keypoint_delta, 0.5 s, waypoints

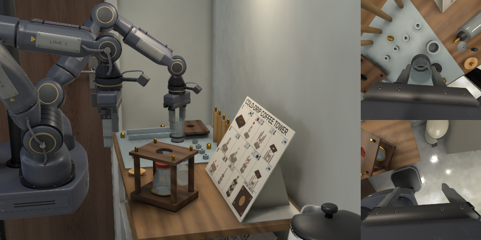R -178 418 1286, 0 100 0, -1 0 -100, 110. L -16 582 1914, 0 100 0, -58 0 -81, 50. Base. Camera 712, 0 28 96, 100 1 0

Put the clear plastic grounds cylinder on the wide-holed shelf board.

R500500500 L484399331507501509492501491
